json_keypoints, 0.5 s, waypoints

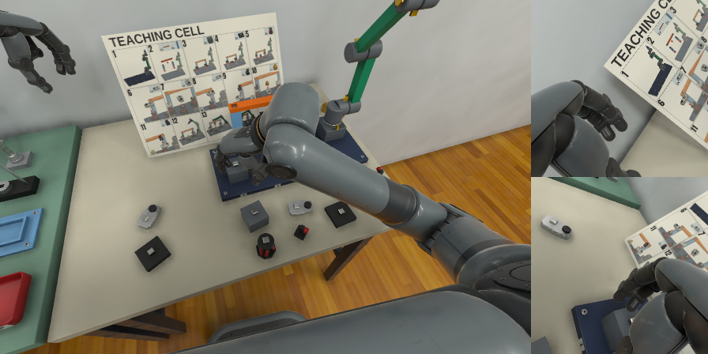R 447 -24 93, 0 -1 -100, 65 76 -1, 64, tips 17 6 124, 27 87 125, 6 87 125, -13 40 66. L 632 304 254, 0 1 -100, -96 29 0, 45, tips 17 -16 123, 26 -78 124, 6 -77 125, -13 -40 66. Base. Head -11 54. Camera 122 -15 523, 57 -12 -81, -20 -98 0
{"right": {"points": [446.9, -22.3, 213.4, 419.7, -55.5, 93.7, 474.9, 8.4, 93.2], "thumb": [16.8, 6.4, 123.7], "index": [27.3, 87.3, 124.7], "middle": [5.6, 87.5, 124.6], "ring": [-13.1, 40.1, 66.5]}, "left": {"points": [632.8, 303.5, 374.3, 601.2, 313.6, 254.5, 663.7, 294.7, 254.2], "thumb": [16.6, -15.8, 123.3], "index": [26.4, -77.7, 124.5], "middle": [5.6, -77.4, 124.7], "ring": [-13.1, -40.3, 66.5]}, "base": [0.0, 0.0, 0.000], "head": [-0.199, 0.947]}

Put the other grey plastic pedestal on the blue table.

{"right": {"points": [408.9, -30.1, 207.4, 404.4, -72.1, 87.4, 414.3, 11.8, 87.4], "thumb": [16.9, 6.4, 123.7], "index": [27.0, 87.0, 124.7], "middle": [5.6, 87.9, 124.7], "ring": [-13.3, 40.2, 66.1]}, "left": {"points": [632.9, 303.5, 374.3, 601.4, 313.7, 254.4, 663.7, 294.8, 254.1], "thumb": [17.3, -16.3, 123.2], "index": [25.9, -77.2, 124.4], "middle": [5.6, -77.5, 124.0], "ring": [-13.2, -40.3, 66.6]}}
